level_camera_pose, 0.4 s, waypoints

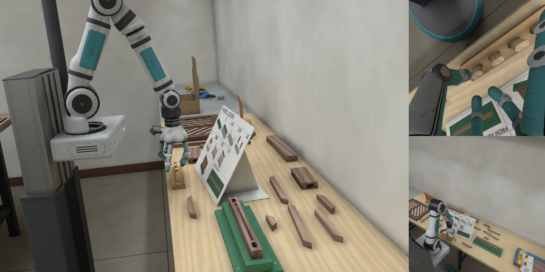R -153 543 1579, 0 100 0, 99 0 11, 37, tips 0 -27 147, 112 -36 130, 16 22 147, -16 21 147, -113 -37 129. Base. Camera 644, -2 27 96, 100 8 0
R462636645500600500599500511037t500500500i500500500m500500500r500500500l500500500 B500500500

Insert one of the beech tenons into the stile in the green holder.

R462643645499600500599501511022t500508500m495493500r505494500
